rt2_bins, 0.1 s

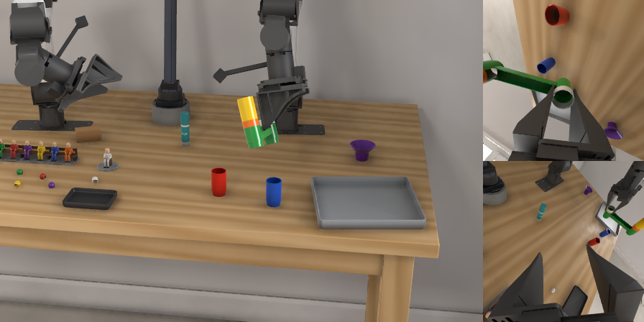R 296 -95 200, -18 79 -58, 59 56 58, 75. L 378 253 139, 39 13 -91, -91 20 -36, 31. Camera 1973 258 768, -91 -3 -41, -4 100 0

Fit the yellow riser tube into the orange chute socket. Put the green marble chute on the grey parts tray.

0 128 128 128 128 128 128 1 134 135 128 122 132 141 184
